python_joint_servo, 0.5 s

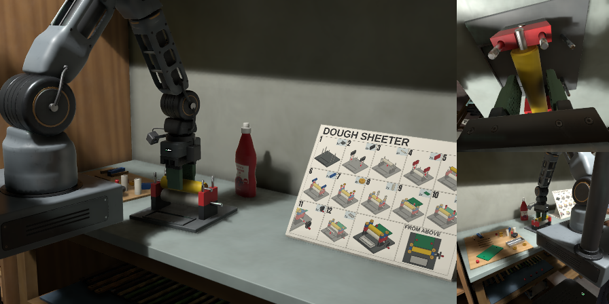R joints 5 29 126 0 25 76, 419 -30 86, 0 0 -100, 99 17 0, 40. Torso joints 450. Base. Camera -605 -1067 483, 74 64 -22, 66 -75 0
arm.servo_j([0.082, 0.508, 2.195, -0.003, 0.436, 1.320])
arm.gripper.move(0.040)
torso.move(0.450)
base.move(0.000, 0.000, 0.000)

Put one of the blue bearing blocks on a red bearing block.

arm.servo_j([0.006, 0.395, 2.151, 0.044, 0.596, 1.474])
arm.gripper.move(0.077)
